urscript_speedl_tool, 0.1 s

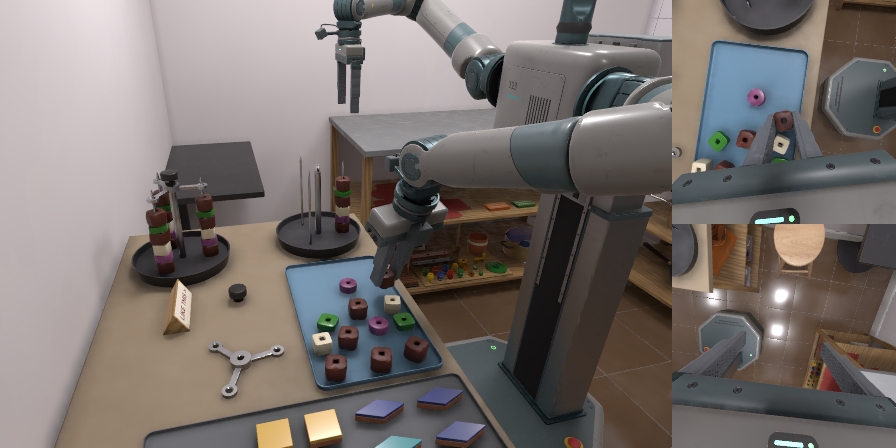R 37 259 1331, 0 100 0, -25 0 97, 128. L 95 446 690, -17 94 28, 86 0 51, 29. Base. Camera 496, 0 44 90, 100 -1 0

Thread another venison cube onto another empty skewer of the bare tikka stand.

speedl(in_tool([0.000, 0.000, 0.000, 0.00, 0.00, 0.00]), a=5) # right
rq_move(0) # right
speedl(in_tool([0.205, -0.029, -0.097, 0.00, 0.00, 0.00]), a=5) # left
rq_move(202) # left
set_base([0.000, 0.000, 0.00])
